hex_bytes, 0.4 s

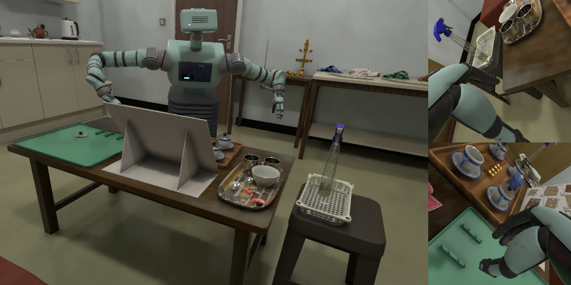R -457 377 1246, 1 100 -1, 92 -2 -40, 32, tips 13 17 105, 18 62 105, 3 62 105. L 345 332 1325, 0 100 0, -10 0 100, 81, tips 13 11 103, 18 -89 104, 3 -89 105. Base. Camera 497, 2 36 93, 100 -6 0

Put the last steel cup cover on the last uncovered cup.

67237D7FF80580C7FB9998008008008008008008008008008048007FE800800800000800800800800800800800800800800800800
